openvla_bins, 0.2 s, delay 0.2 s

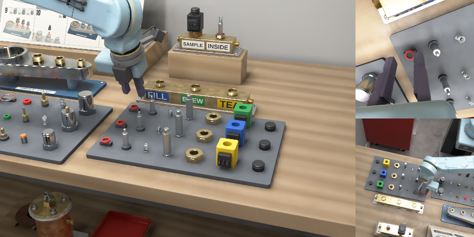R -84 -61 1009, 17 70 70, 90 19 -40, 27. Camera 496, -3 -87 -49

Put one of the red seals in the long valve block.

128 135 132 128 128 128 94
